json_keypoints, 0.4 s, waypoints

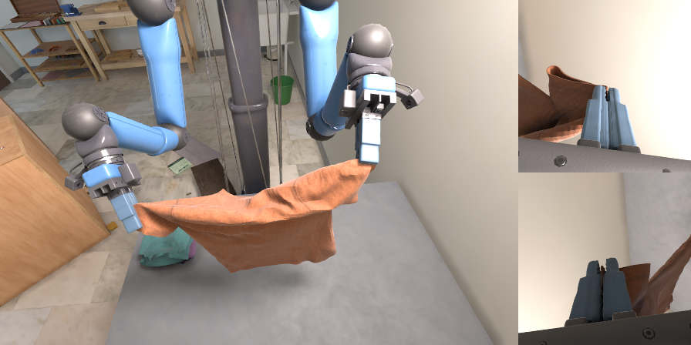R 575 -236 1235, 67 34 -66, -70 0 -72, 7. L 573 195 1363, 88 -23 -42, 43 0 90, 3. Base. Camera 842 20 1643, -68 0 -73, 7 100 -6
{"right": {"points": [493.7, -276.5, 1314.0, 584.0, -235.8, 1245.0, 565.3, -235.7, 1225.8]}, "left": {"points": [467.9, 222.3, 1413.6, 578.0, 194.8, 1373.0, 568.2, 194.8, 1352.6]}, "base": [0.0, 0.0, 0.000]}

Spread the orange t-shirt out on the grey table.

{"right": {"points": [475.6, -270.1, 1372.2, 579.0, -236.8, 1319.7, 564.8, -236.7, 1298.1]}, "left": {"points": [470.0, 247.2, 1404.6, 578.9, 217.3, 1362.2, 567.7, 217.2, 1340.4]}}
